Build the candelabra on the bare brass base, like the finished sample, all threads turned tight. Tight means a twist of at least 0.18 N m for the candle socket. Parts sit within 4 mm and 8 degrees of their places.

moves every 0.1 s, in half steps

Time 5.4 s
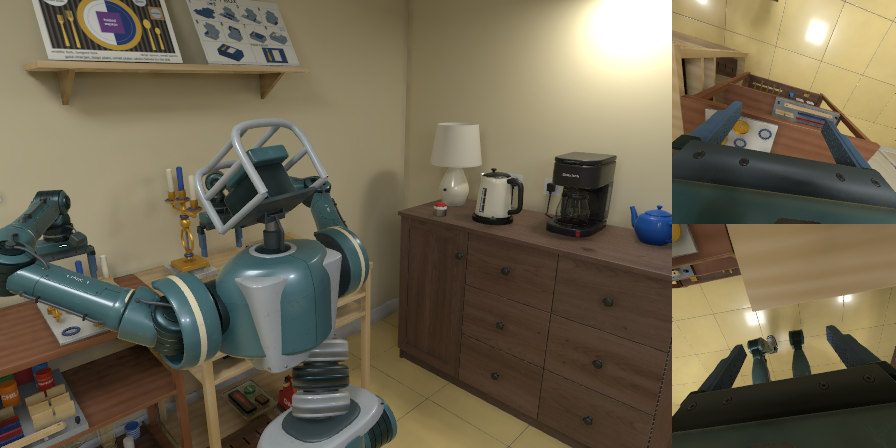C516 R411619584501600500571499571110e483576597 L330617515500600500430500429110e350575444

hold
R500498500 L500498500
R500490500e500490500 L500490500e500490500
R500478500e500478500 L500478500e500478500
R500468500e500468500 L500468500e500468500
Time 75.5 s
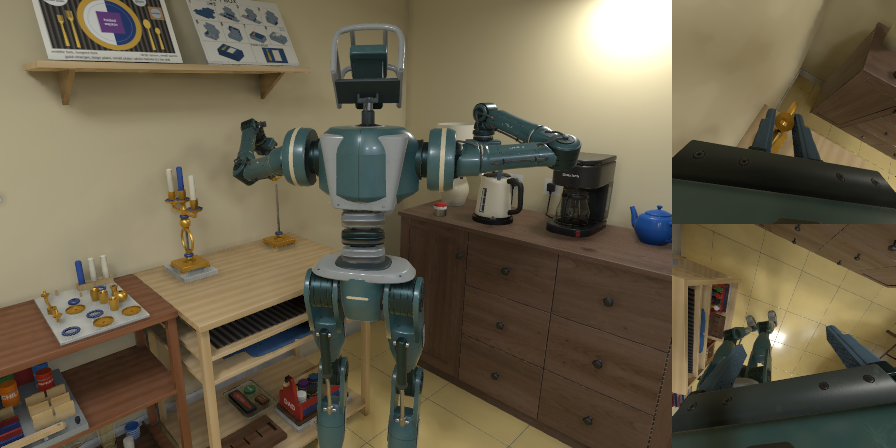C516 R622575631501600500597499475110e657544570 L429575761534571562587500451024e419570661

L506514508
hold
hold
hold
L502502499
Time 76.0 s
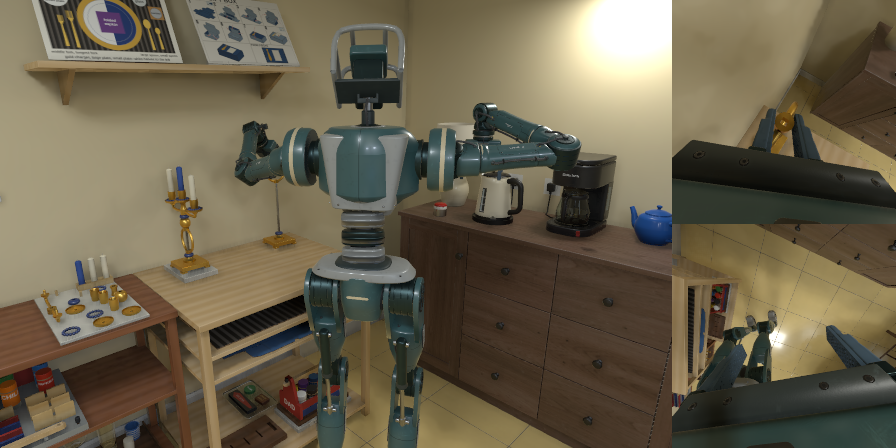C516 R622575631501600500597499475110e657544570 L431578763534571562587500451024e419571662

L502508499
L500510500
L500508500
L500504500
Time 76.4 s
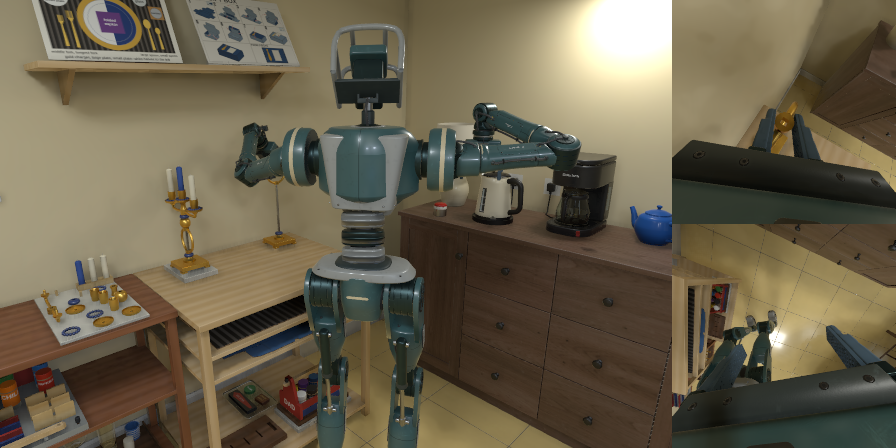C516 R622575631501600499597499475110e657544570 L431580763534571562587500451024e419572661

hold
hold
L502508499
L500518500
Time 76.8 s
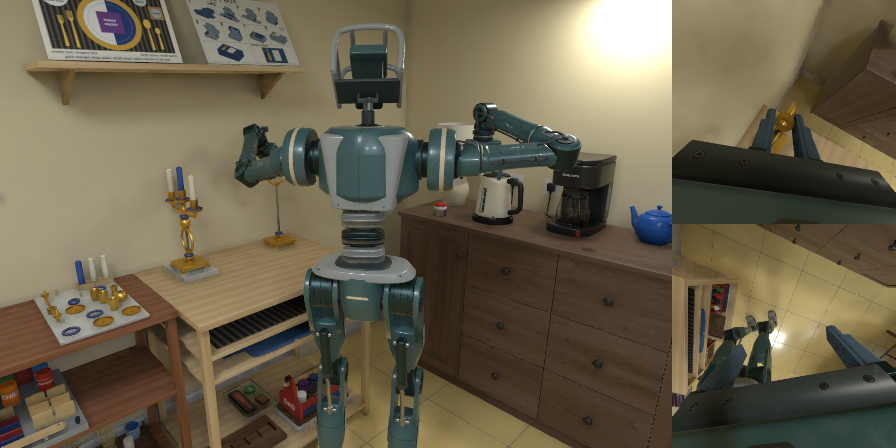C516 R622575631501600500597499475110e657544570 L431581763534571562587500451024e419572661

L500522500
L500524500
L501534497
L501548497e504528491
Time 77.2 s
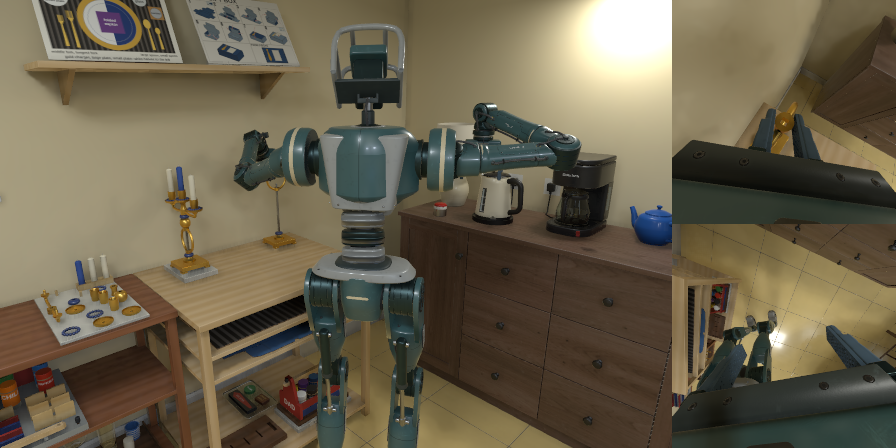C516 R622575631501600500597499475110e657544570 L431588763534571562587501451024e419575660

L500562500e506530490
L500570500
L500558500
L499540498
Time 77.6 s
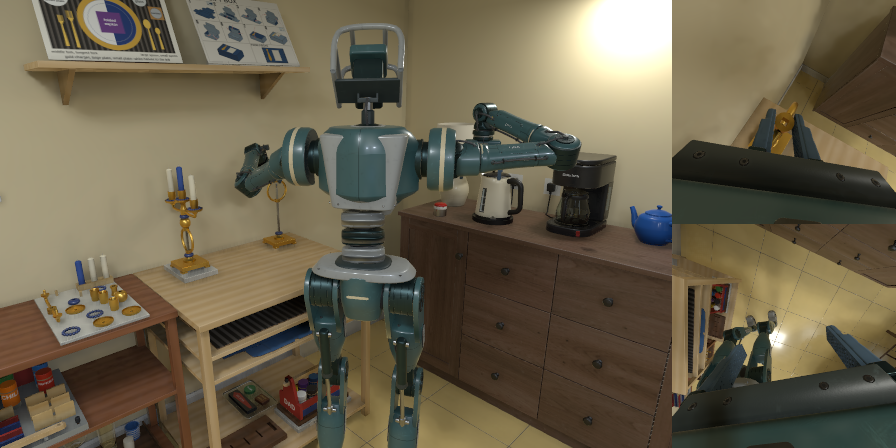C516 R622575631501600499597499475110e657544570 L431600763534571562587500451024e420580657

L499528498
L500526500
L500524500
L502528499
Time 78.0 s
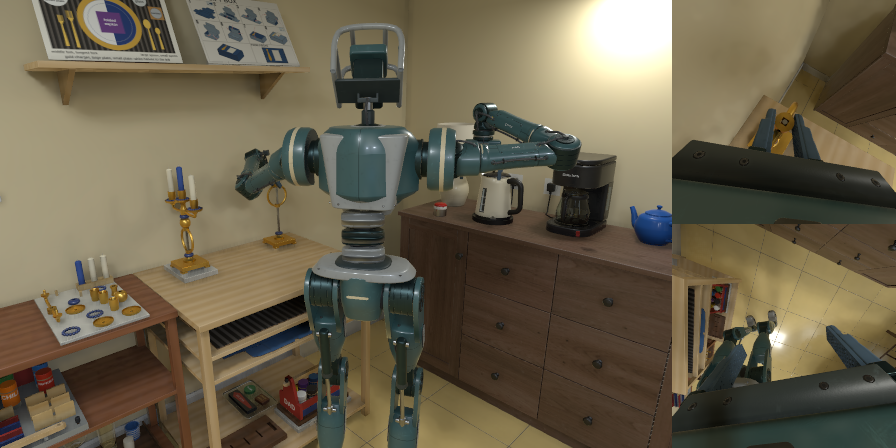C516 R622575631501600499597499475110e657544570 L431607763534571562587500451024e420582656

L502540499
L500554500
L500576500
L500590500
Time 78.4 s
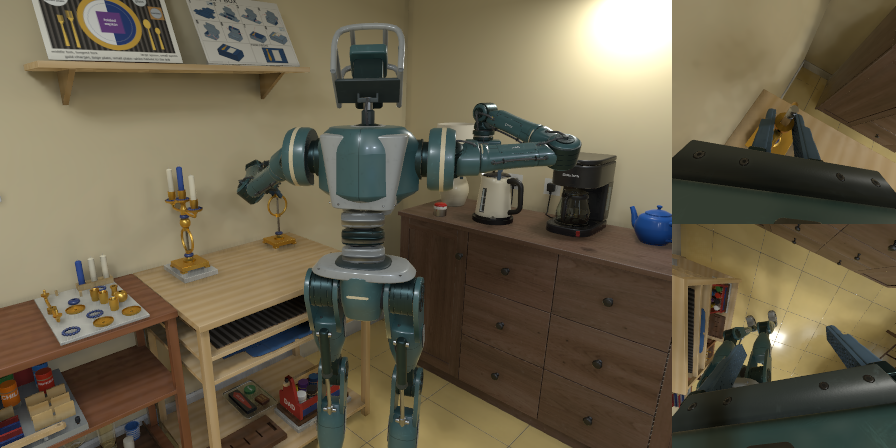C516 R622575631501600500597499475110e657544570 L431620763534571562587500451024e422586655

L502590499
L500576500
L500554500
L500532500
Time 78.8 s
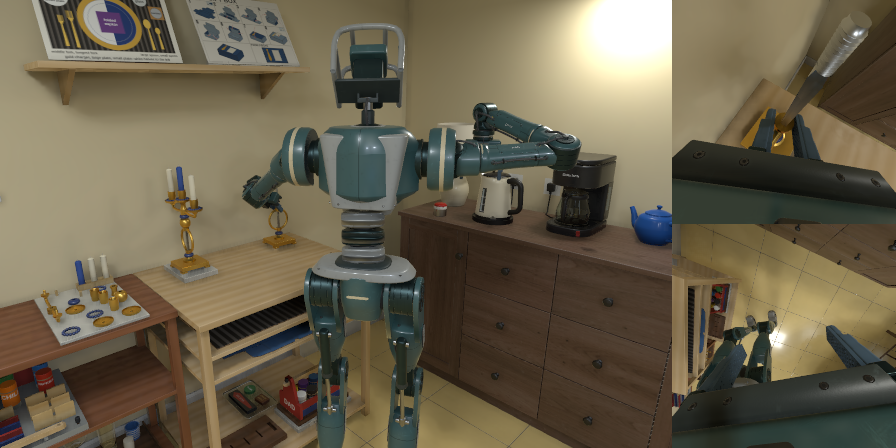C516 R622575631501600499597499475110e657544570 L431635763534571562587500451024e426590656

L500512500
hold
hold
L502502499500502500513
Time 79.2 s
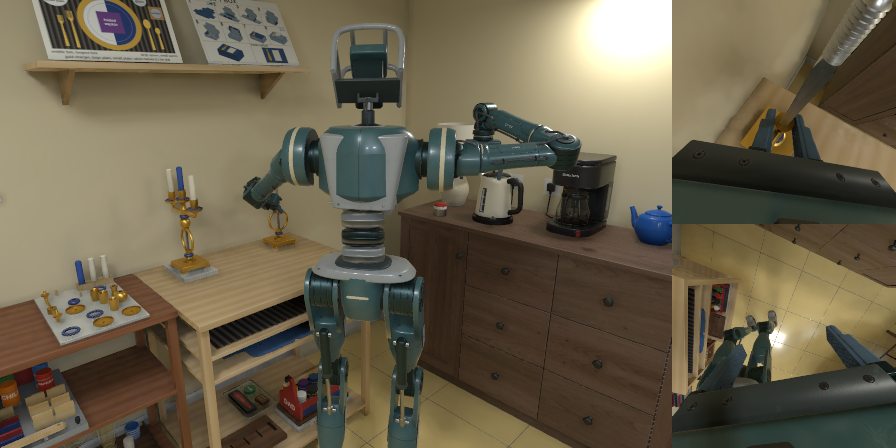C516 R622575631501600500597499475110e657544570 L431636763534571562587500451024e427591656

hold
hold
hold
L494492492
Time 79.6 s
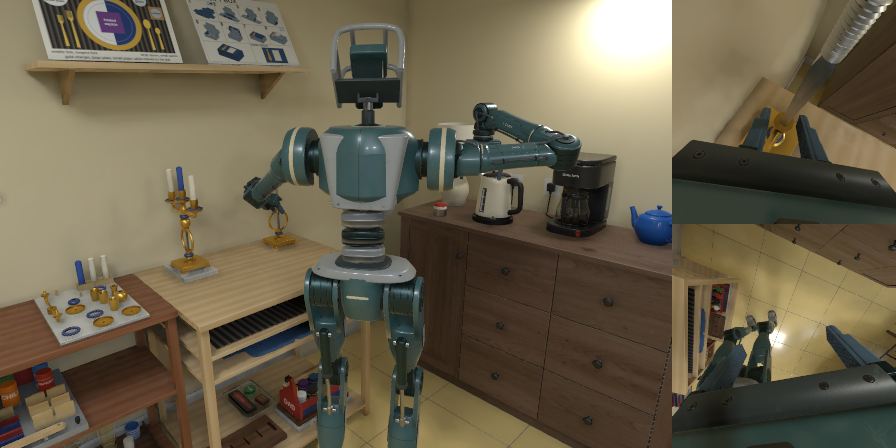C516 R622575631501600500597499475110e657544570 L431636763535571562587500450037e427591656

L486480478500498500500e477510474
L478468457
L476458440
L486456426
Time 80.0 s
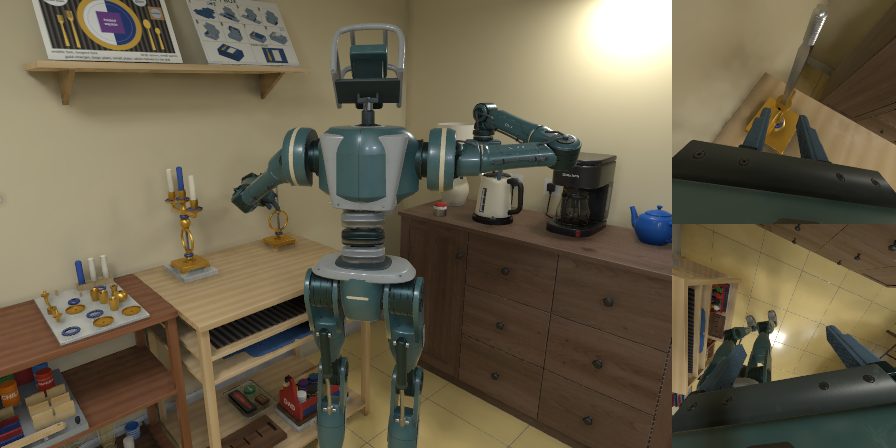C516 R622575631501600499597499475110e657544570 L427629753534571562587501451037e418592647

L516466417
L545482413e453500414
L566492414e466504421
L575498414e475504427
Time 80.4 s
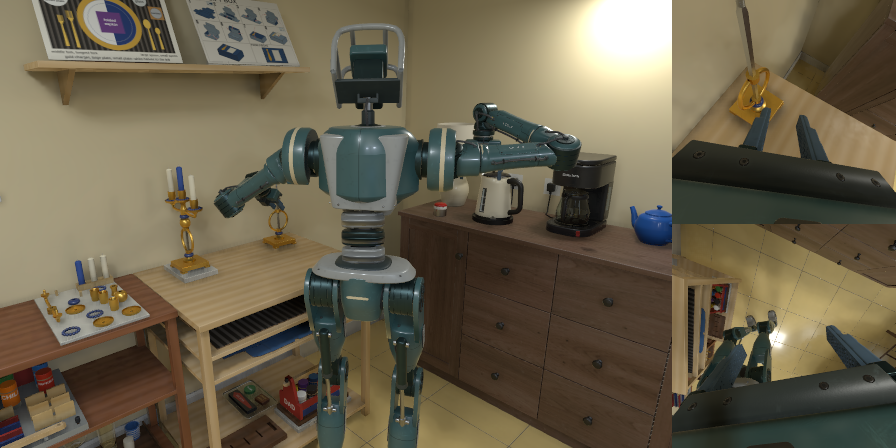C516 R622575631501600499597499475110e657544570 L437625735534571562587501451037e408592629

L577502415e484506434
L575502418
L572502422
L562500434
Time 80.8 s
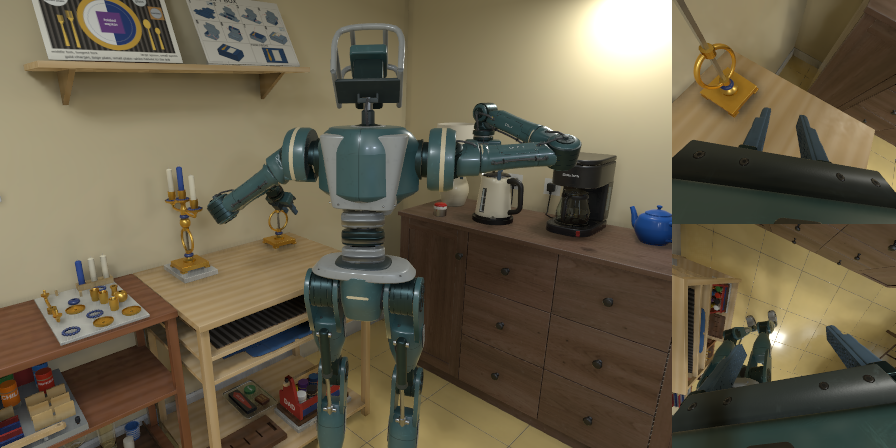C516 R622575631501600499597499475110e657544570 L452625718534571562587501451037e405593616

L545500452
L525500471
L511500487
hold
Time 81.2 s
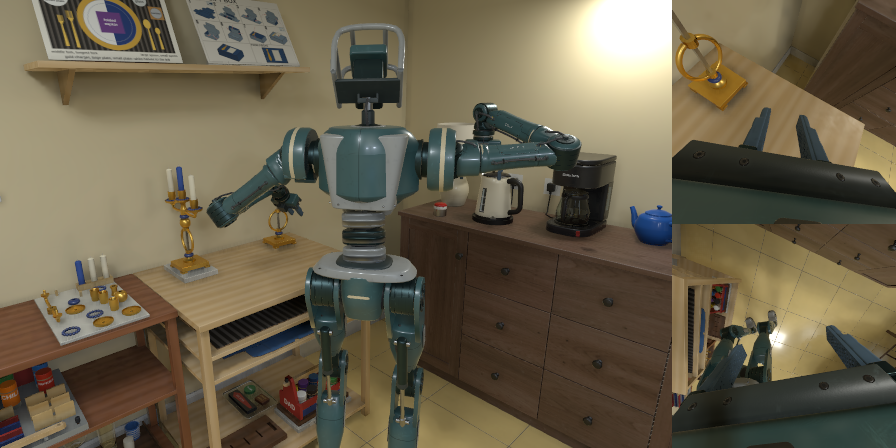C516 R622575631501600500597499475110e657544570 L457625713534571562587501451037e406595611

hold
hold
B498501503
B491504513
B481508528
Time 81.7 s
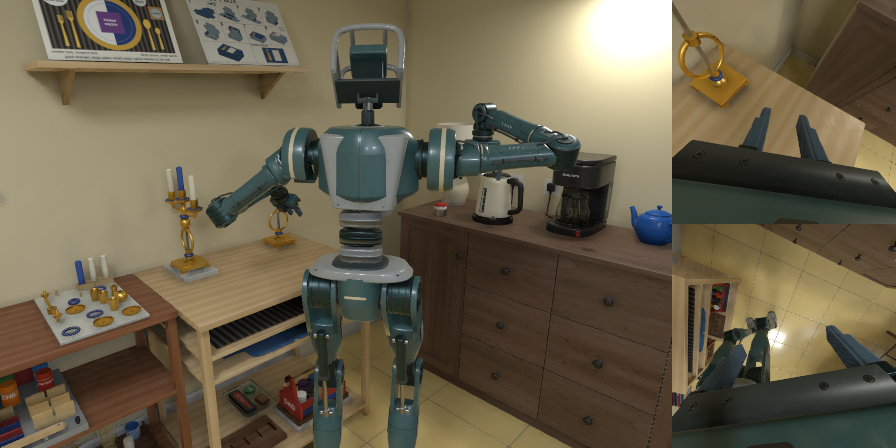C516 R622575631501600499597499475110e656544570 L456625712534571562588501452037e405595609

B471513543
B463516555
B457518564
B453519571
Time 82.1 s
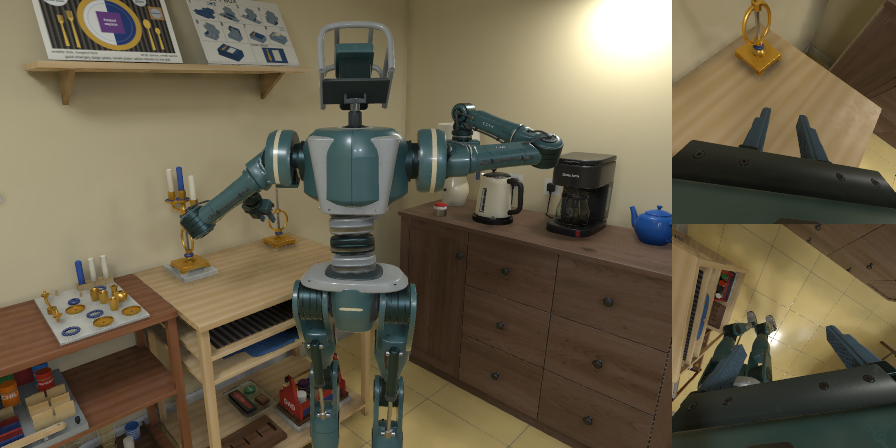C516 R602575633501600499600499491110e646544578 L426626686524571567594500466037e392595578

B450520574
B450520574
B452519571
B457517565
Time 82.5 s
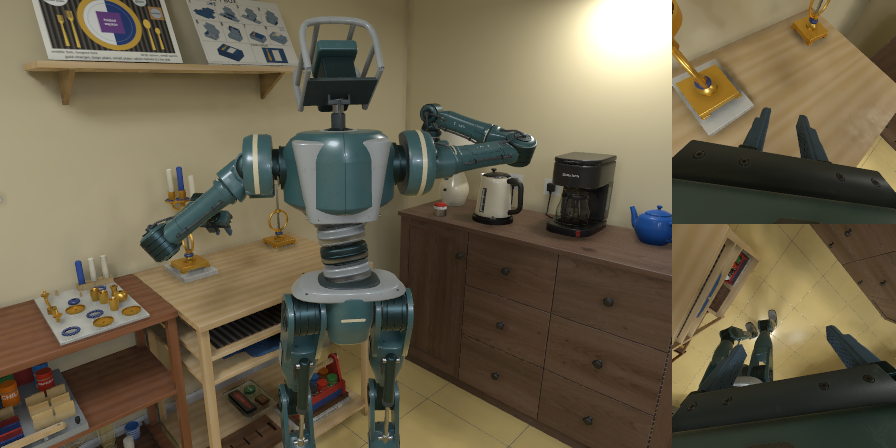C516 R579574631501600500599499510110e631544587 L396625649511571570599500485037e383595531

B463515556
B471512545
B480509531
B490505516
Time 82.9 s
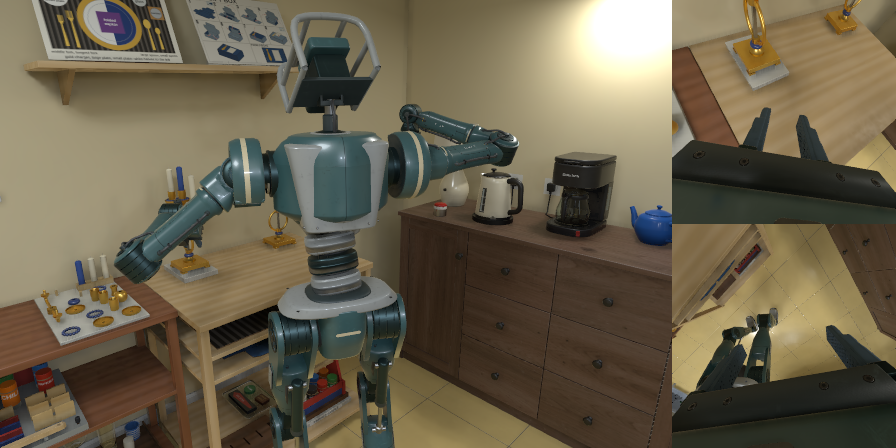C516 R560574625501600500596499526110e621544590 L376625614499570571600500501037e383595501

hold
hold
hold
hold
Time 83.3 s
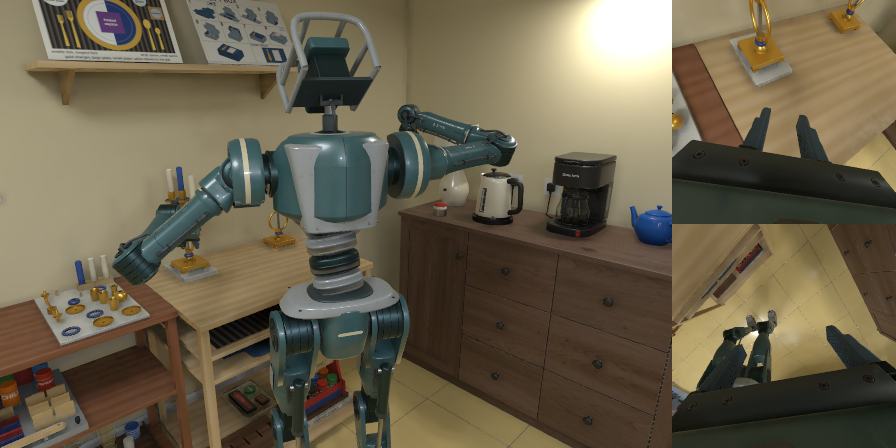C516 R559575626501600500596499527110e620544590 L376625613498571571600500502037e383595499

hold
hold
hold
L481504499500496500513
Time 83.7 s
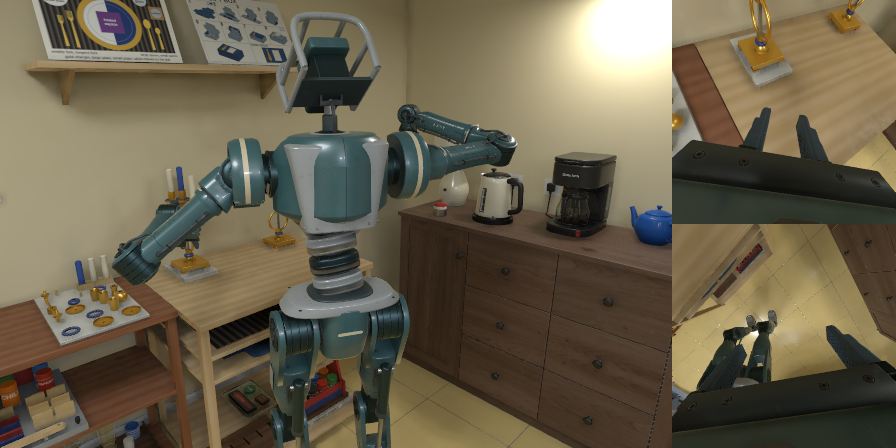C516 R559575626501600500596499527110e620544590 L375625613498571571600500502037e383595499

L456510498500492500500
L428516497500488500500
L410522495500484500500
L398524495500480500500
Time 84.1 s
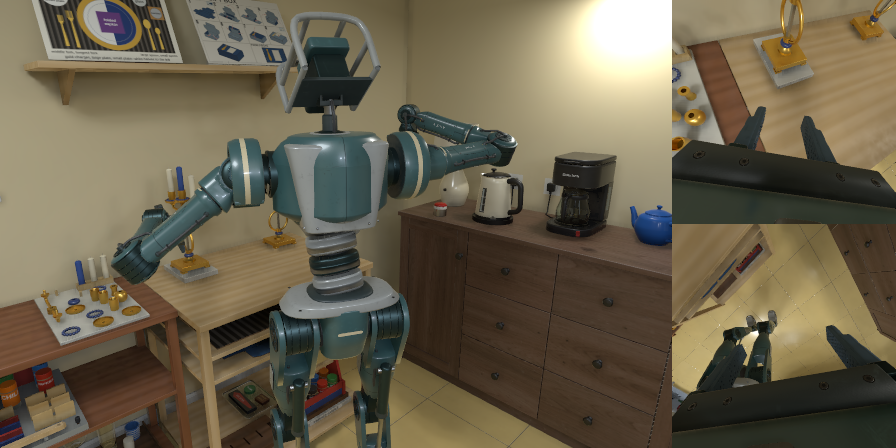C516 R559575625501600500596499527110e620544590 L359629612491571570599500512050e382595500

L392524496500478500500
L389524495500478500500
L391526494500478500500
L393528493498480501500
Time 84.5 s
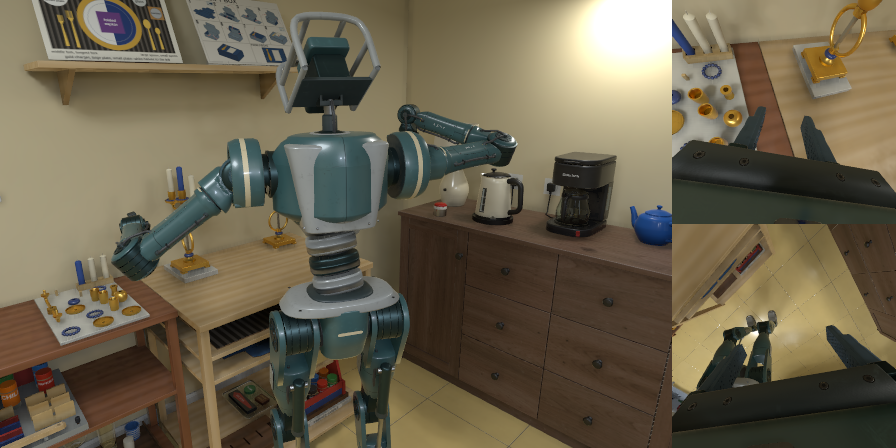C516 R559575625501600500596499527110e620544590 L336635611481571568596500528050e380595505

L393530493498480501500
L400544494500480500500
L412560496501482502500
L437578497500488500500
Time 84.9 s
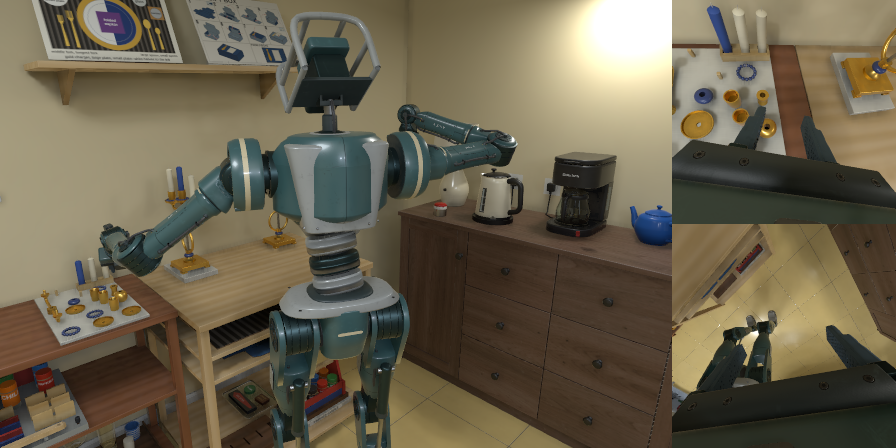C516 R559575625501600500596499527110e620544590 L316645609472571565592500540050e378596515

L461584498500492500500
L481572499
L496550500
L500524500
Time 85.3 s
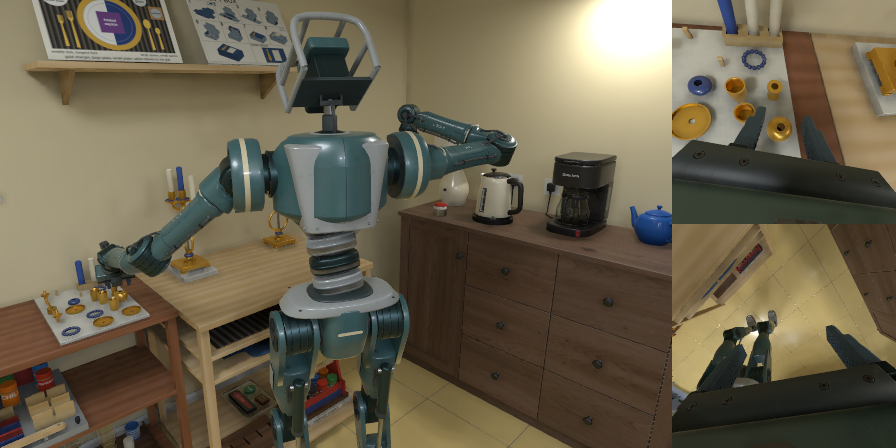C516 R559575626501600500596499527110e620544590 L312657609471571564591500542050e381600523

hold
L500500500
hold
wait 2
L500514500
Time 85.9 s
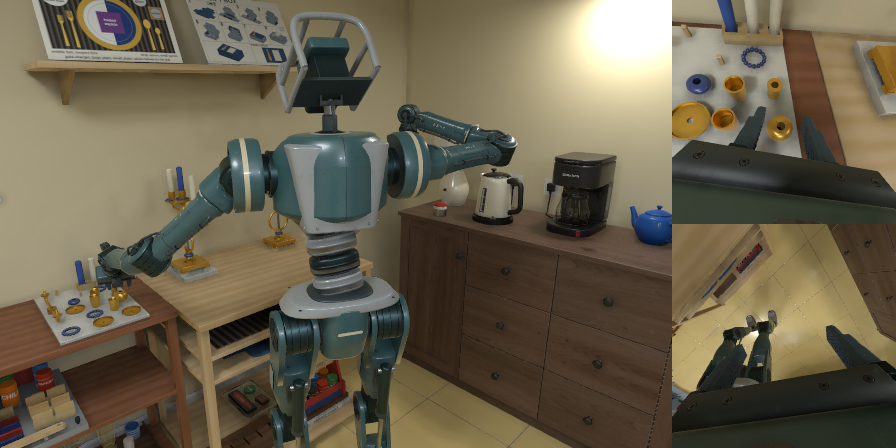C516 R559575625501600500596499527110e620544590 L312658609470571564591500542050e381600524

L500530500498500501500
L501540502
L501542502
L498536501
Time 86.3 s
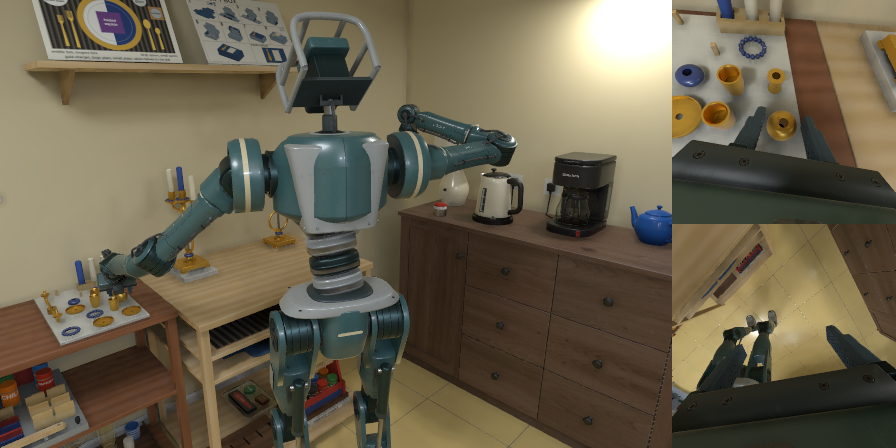C516 R559575625501600500596499527110e620544590 L312666609470571564591501542050e383602528

L500526500
L500512500
L500504500
hold
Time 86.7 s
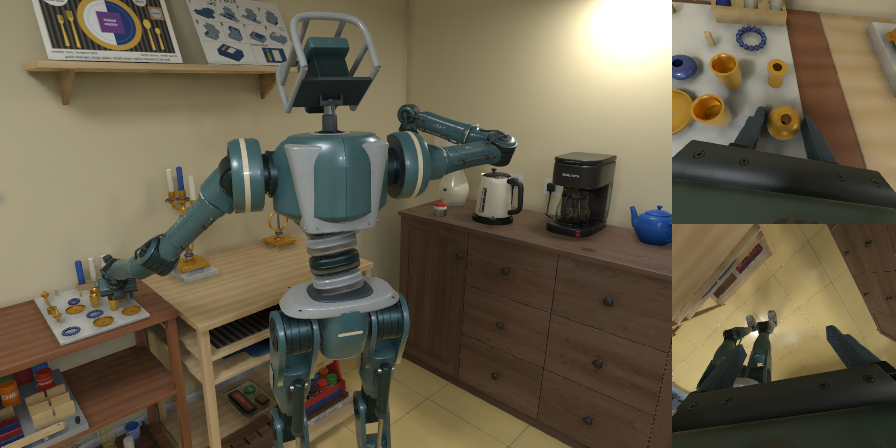C516 R559575625501600500596499527110e620544590 L312669609470571563591501542050e383603531

hold
L500500500500498500480
hold
L500500500500500500500
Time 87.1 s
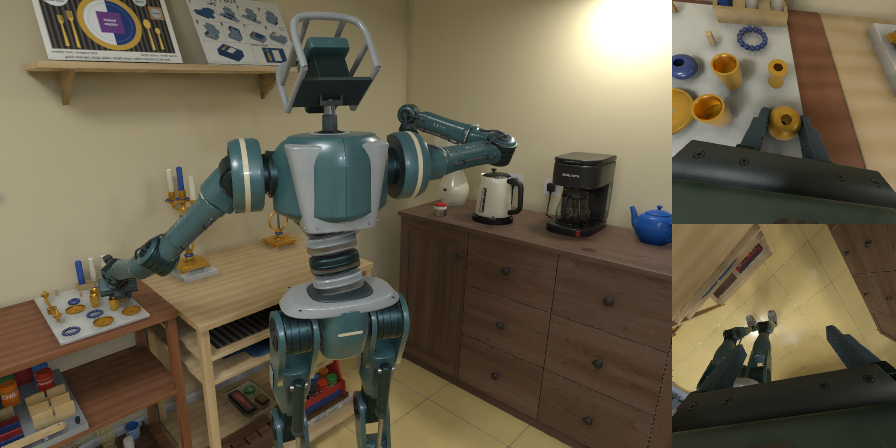C516 R559575625501600500596499527110e620544590 L312669609469571563590501543040e383603531

hold
L500496500
L499480498
L499456498e492494472
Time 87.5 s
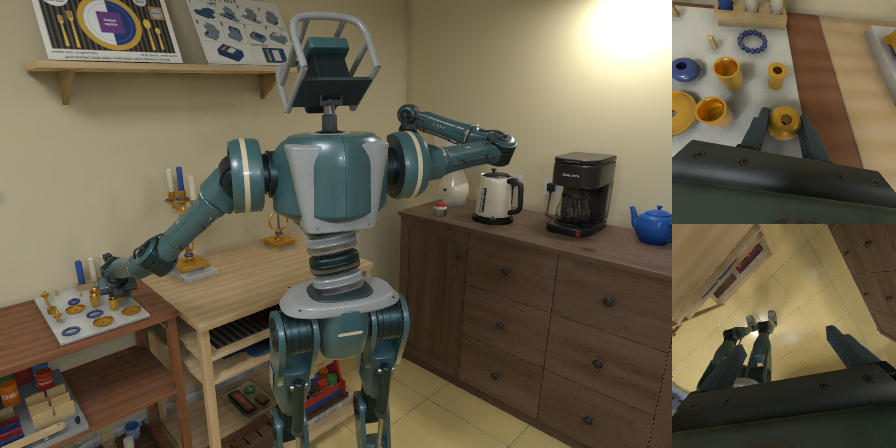C516 R559575626501600500596499527110e620544590 L312667609470571563591501542040e383603529

L500428500e488486459
L500404500e479474452
L503392501e475466452
L508390503500502500500
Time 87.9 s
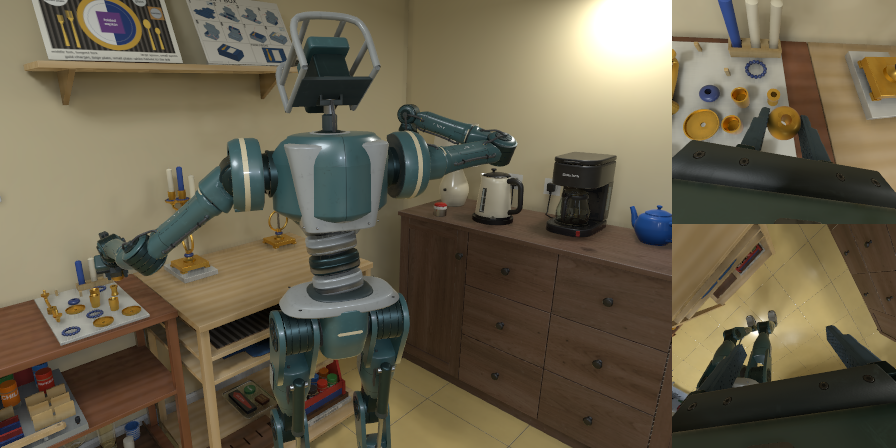C516 R559575625501600500596499527110e620544590 L312647609470571563591501543040e379598520

L522392507
L537396510500504500500
L556404516500506500500
L569416520502506499500
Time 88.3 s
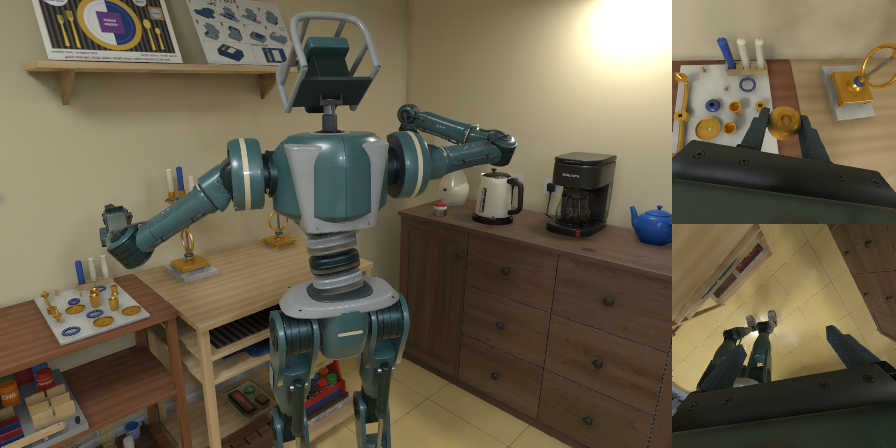C516 R559575625501600500596499527110e620544590 L319628611471571564592501540040e375590512

L582428523502506499500e497490486
L587434524500508500500
L590436525500508500500
L591436527499508498500
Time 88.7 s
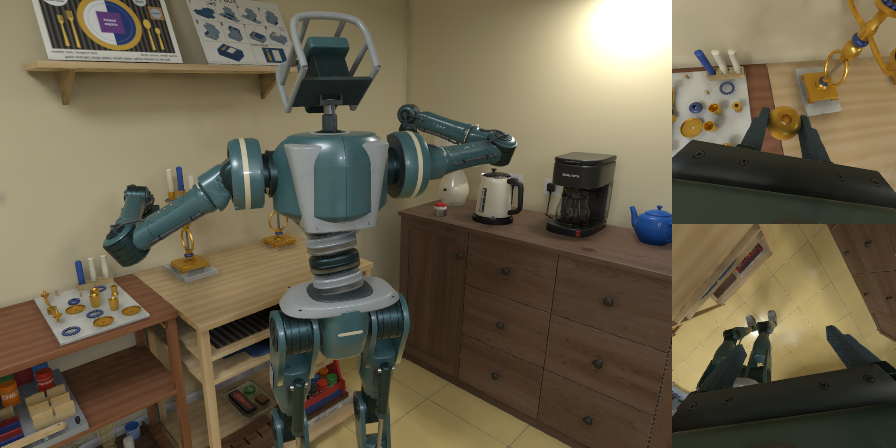C516 R559575625501600500596499527110e620544590 L340611617474571565594501535040e374587510

L591438527499508498500
L590438525500508500500
L587440524502508499500
L579444522502508499500
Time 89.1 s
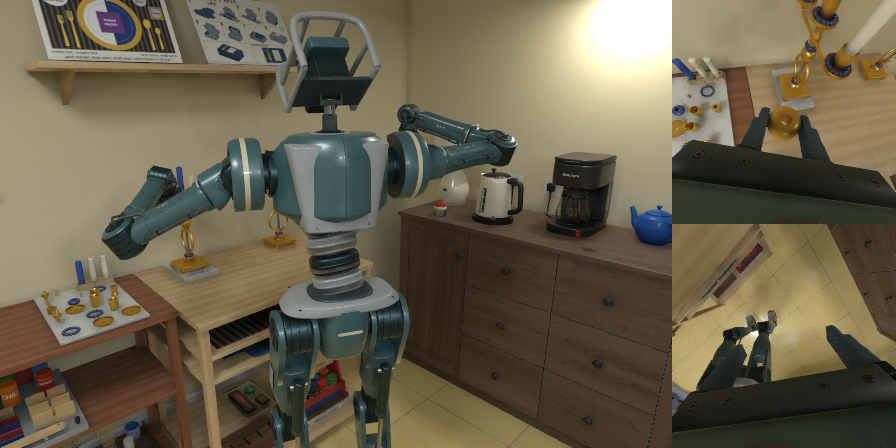C516 R559575625501600500596499527110e620544590 L359598622478571567595501530040e372585514

L561456518500506500500
L542470512500504500500
L522486507
L508496503
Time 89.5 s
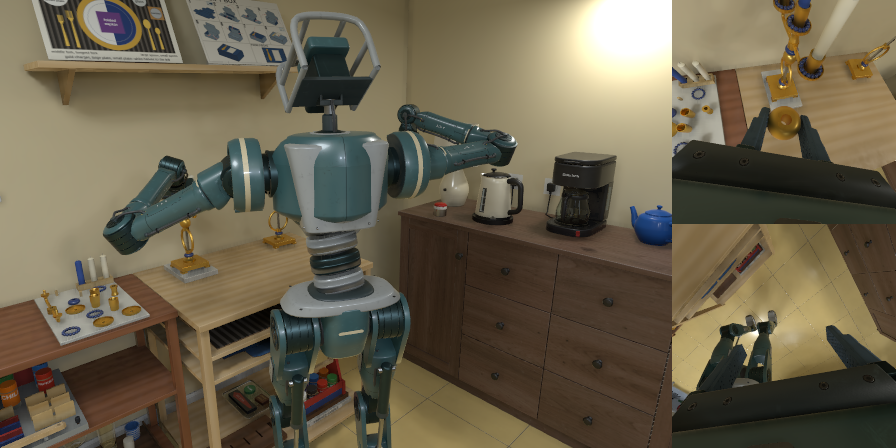C516 R559575626501600500596499527110e620544590 L366593624480571567596501528040e370583519

hold
hold
B502499497
B508496487
B517493472
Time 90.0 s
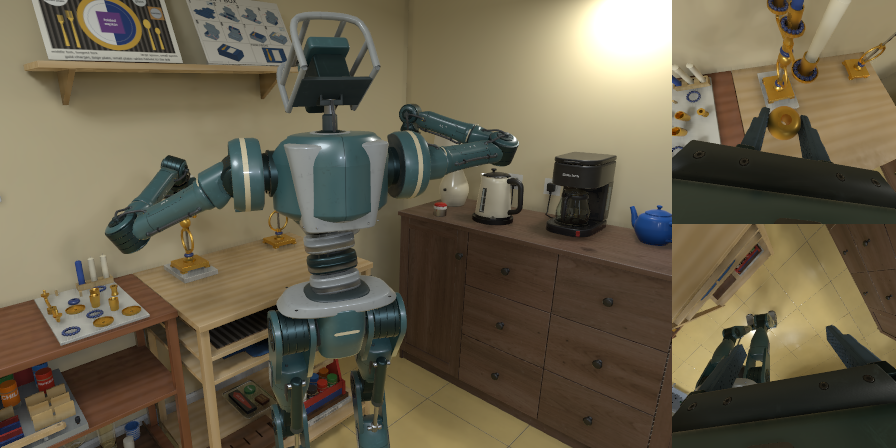C516 R562574626501600500597499525110e621544590 L369593629481571568597501526040e370583522

B525489457
B532485446
B538481437
B542479430
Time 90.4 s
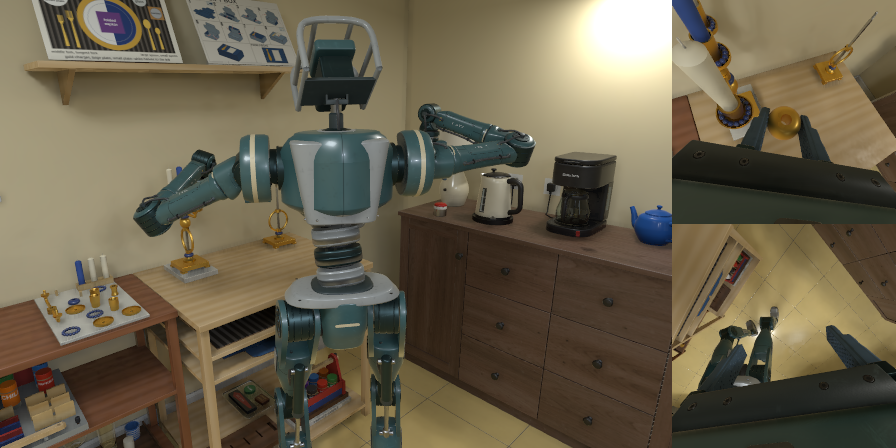C516 R580574630501600500600499508110e631544585 L390593665493571570600501509040e373583555

B543478425
B543478425
B542479428
B539481434
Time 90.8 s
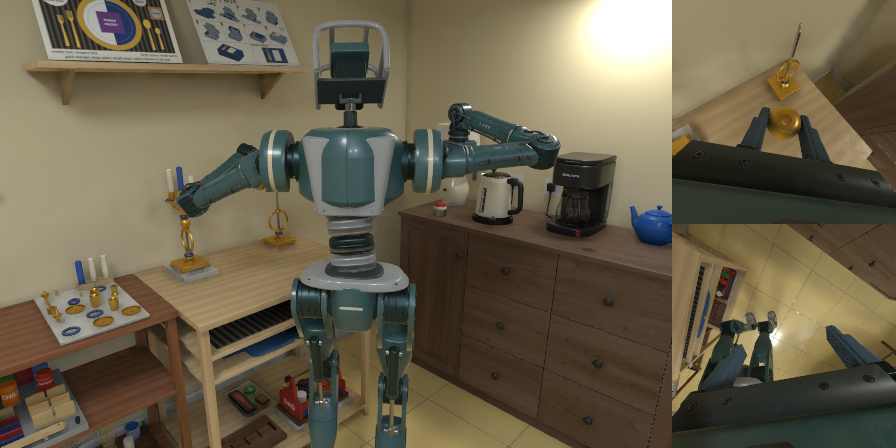C516 R604575630501600500599499487110e645544574 L427593706508572569599501488040e386583602

B533484442
B527487453
B519491467
B511495481
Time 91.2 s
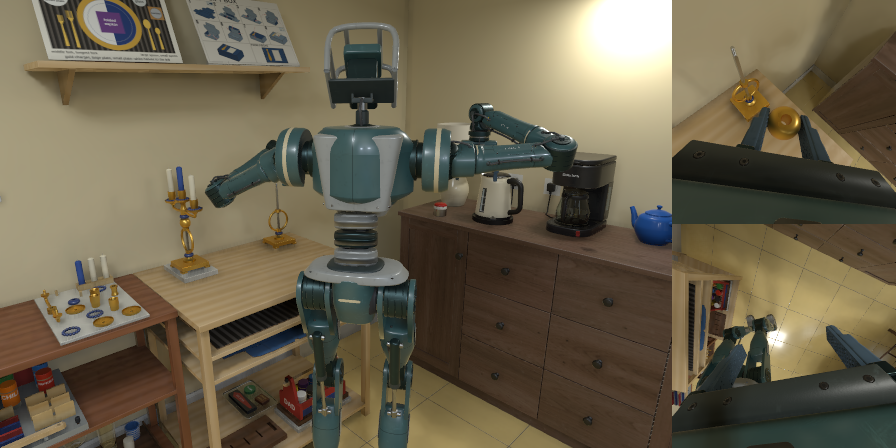C516 R618575627501600499597499474110e652544566 L452593725516572568597501475040e400583630

hold
L496498497
hold
hold
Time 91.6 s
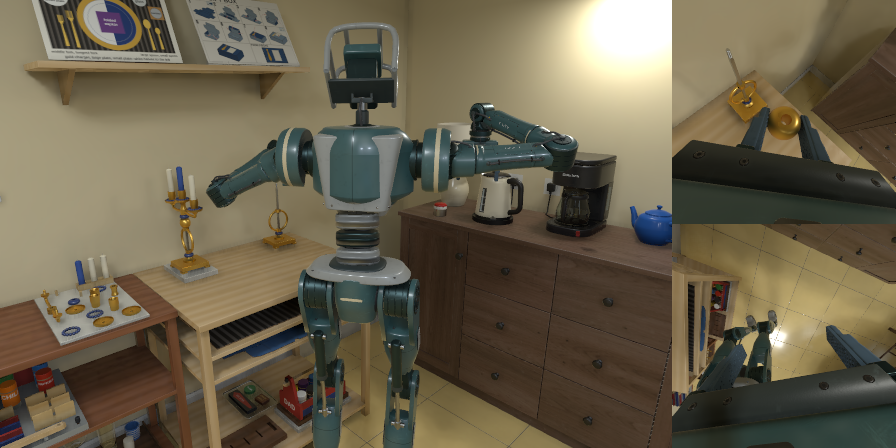C516 R618574627501600500596499474110e653544565 L452593725517571568597501475040e401583632

hold
hold
hold
L485500515
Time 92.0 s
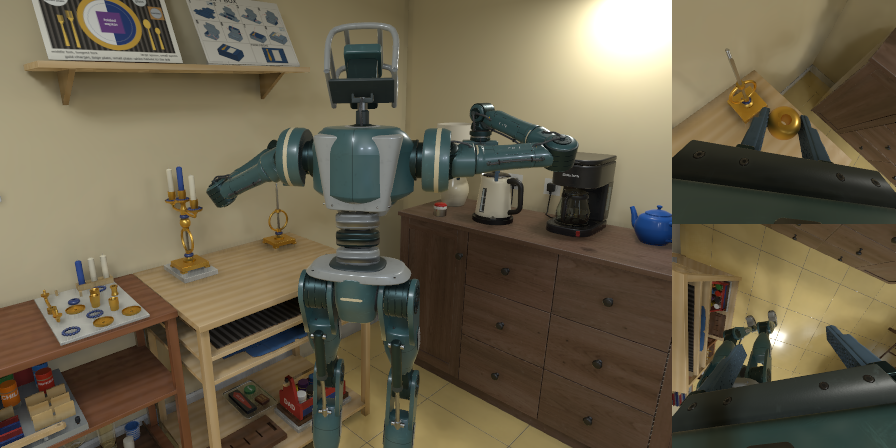C516 R618574627501600500596499474110e653544565 L452593725517571568597501475040e401583632

L470500534
L452500555
L437500569
L427498576
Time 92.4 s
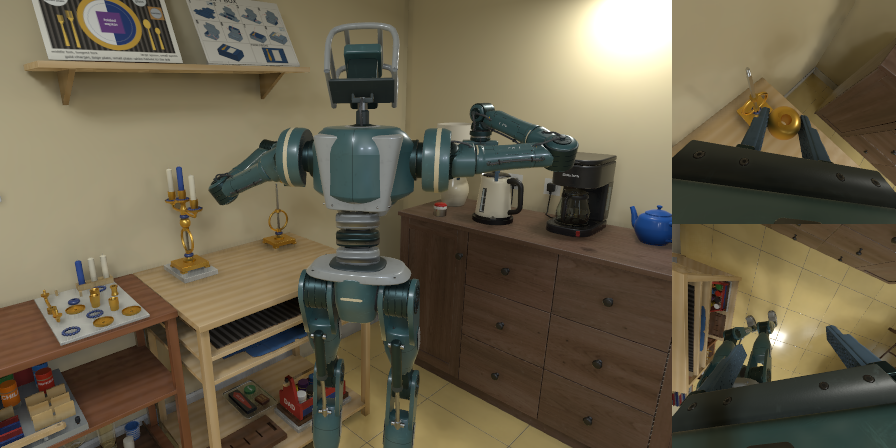C516 R618575627501600500596499474110e653544565 L443594736517572568597501475040e402582636

L427498581500500500500
L437502583
L453506583
L480510578
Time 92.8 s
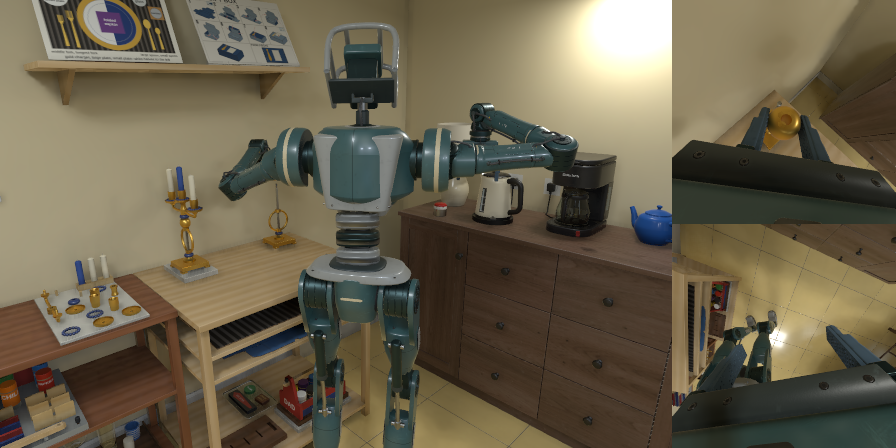C516 R618574627501600500596499474110e653544565 L429594755518572567597500474040e408581646

L501514567501500502500
L511520546
L508522525
L505516509
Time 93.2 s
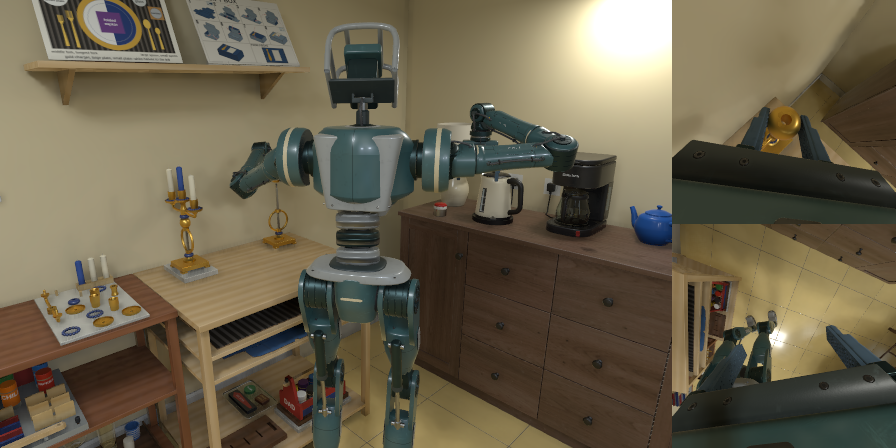C516 R618575627501600500596499474110e653544565 L430599763517572567597501474040e416581654

L502506504
hold
hold
L502508499
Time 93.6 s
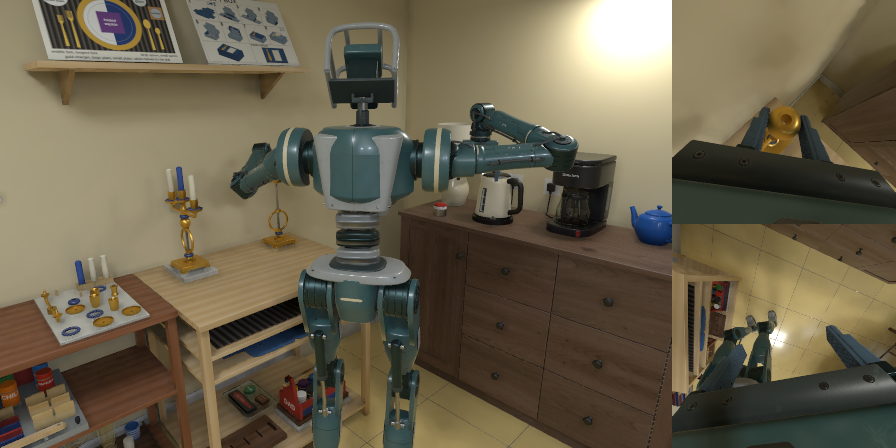C516 R618575627501600499596499474110e653544565 L430599764517572568597501474040e416581655

L501518497
L499528498
L500534500
L500542500e509520495
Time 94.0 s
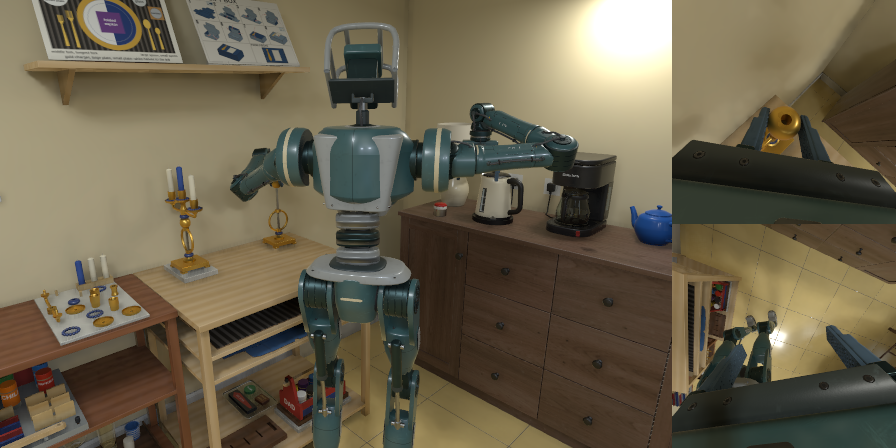C516 R618575627501600500596499474110e653544565 L430606764517572568597501474040e417583653

L500552500
L500570500
L500584500
L500582500
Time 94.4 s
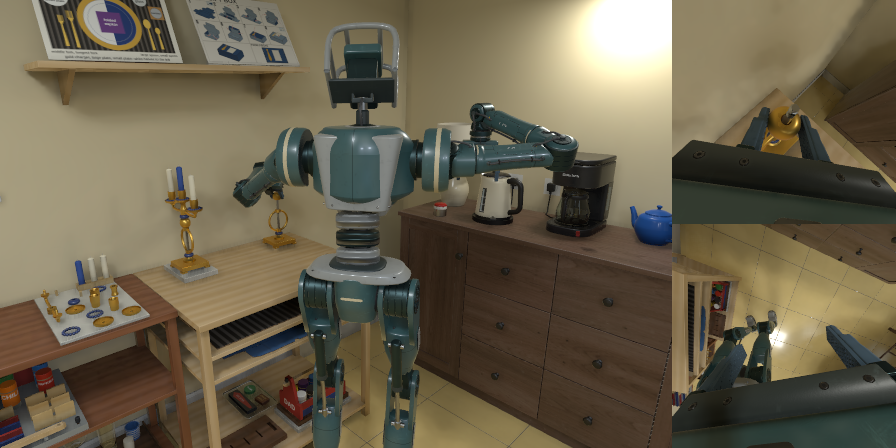C516 R618575627501600500596499474110e653544565 L430621764517572568597501474040e419588652

L500568500
L499546498
L501528497
L500512500
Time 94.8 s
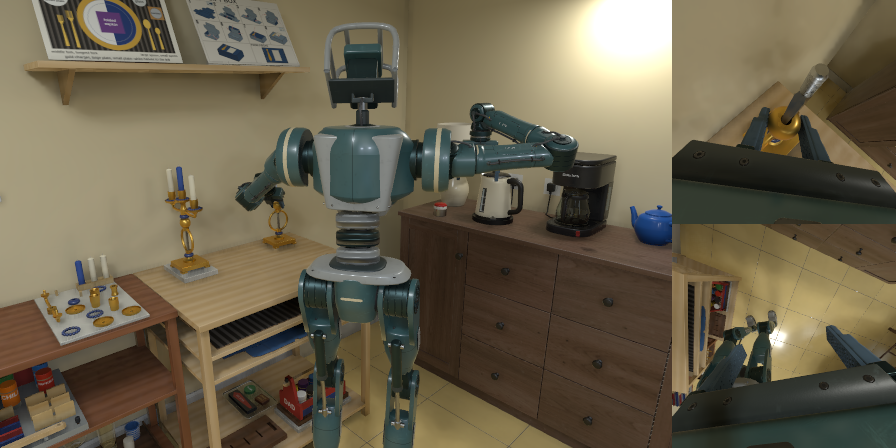C516 R618575627501600499596499474110e653544565 L430630763517572568597501474040e421592651

hold
hold
hold
L500502500500500500515
hold
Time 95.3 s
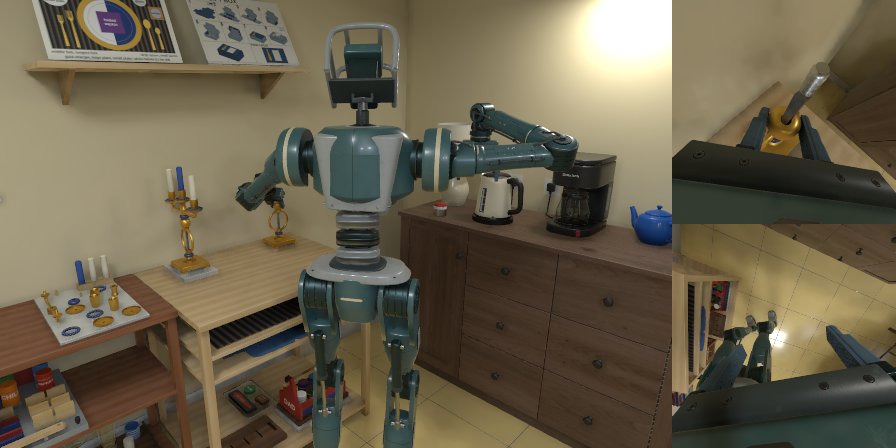C516 R618575627501600500596499474110e653544565 L430630763517572568597501474045e421592651

hold
hold
L497492490
L493480474
